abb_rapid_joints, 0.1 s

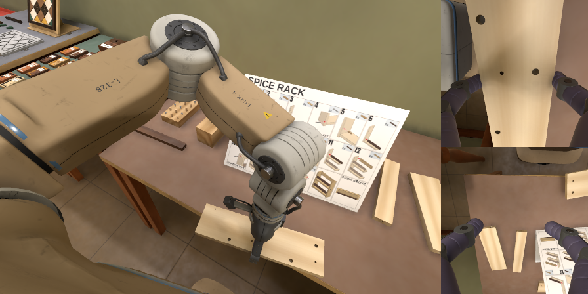R joints 148 32 -120 115 -74 43 76, 328 -257 334, 0 0 -100, 0 100 0, 70, tips 0 -44 146, 0 43 147. L joints 95 -2 -111 105 -69 -2 29, 289 59 63, 0 0 -100, 98 22 0, 72, tips 0 48 146, 0 -41 146. Torso joints 499. Base. Camera 86 42 587, 57 35 -74, 52 -86 0
T_ROB_R: MoveAbsJ [148.2,32.5,-120.4,115.3,-74.1,43.5,76.0], vmax, fine, tool0;
T_ROB_R: g_MoveTo 70.0;
T_ROB_R: Set_thumb [0.0,-43.9,146.1];
T_ROB_R: Set_index [0.0,42.8,146.8];
T_ROB_L: MoveAbsJ [95.0,-2.1,-110.7,105.1,-68.9,-2.0,28.9], vmax, fine, tool0;
T_ROB_L: g_MoveTo 72.4;
T_ROB_L: Set_thumb [0.0,47.7,145.8];
T_ROB_L: Set_index [0.0,-41.2,146.2];
Set_torso [499.0];
Set_base [0.0,0.0,0.0];

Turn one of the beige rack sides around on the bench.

T_ROB_R: MoveAbsJ [148.0,32.3,-120.6,114.8,-74.1,43.4,75.6], vmax, fine, tool0;
T_ROB_R: g_MoveTo 70.4;
T_ROB_R: Set_thumb [0.0,-44.0,145.2];
T_ROB_R: Set_index [0.0,43.1,146.8];
T_ROB_L: MoveAbsJ [95.0,-2.1,-110.7,104.6,-68.9,-1.6,28.5], vmax, fine, tool0;
T_ROB_L: g_MoveTo 57.8;
T_ROB_L: Set_thumb [0.0,1.2,132.6];
T_ROB_L: Set_index [0.0,19.3,117.3];
Set_base [-9.7,3.0,1.6];
